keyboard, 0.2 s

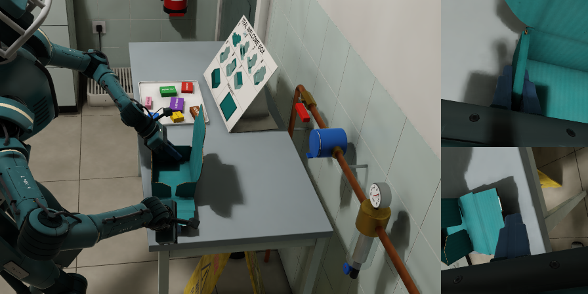R -38 1114 1079, 26 81 53, 8 53 -85, 0. L -58 1139 1443, 70 72 0, 10 -10 -99, 8. Base. Camera 1948, 5 60 80, 100 -7 0

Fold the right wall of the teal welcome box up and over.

R> a1 f17 w8 L> k1 x8
